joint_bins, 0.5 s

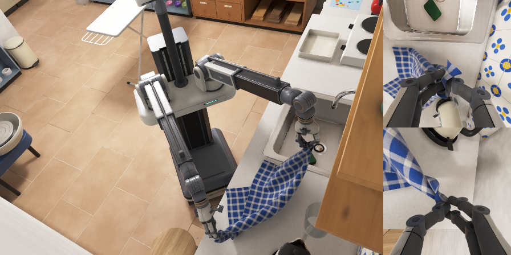R joints -4 92 267 0 -52 25, 896 -111 1040, 65 4 -76, 71 -37 59, 0, tips 0 -2 145, 12 9 148, -12 -4 145. L joints 19 109 269 0 -96 -154, 722 397 1189, 22 8 -97, 69 70 21, 0, tips 0 4 144, 12 -10 145, -12 -8 146. Torso joints 689. Camera 1329 -107 2336, -62 4 -78, 28 94 -17

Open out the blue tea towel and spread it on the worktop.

123 108 130 128 133 134 0 128 128 128 128 128 128 128 128 128 130 124 129 128 140 125 0 128 128 128 128 128 128 128 128 128 128
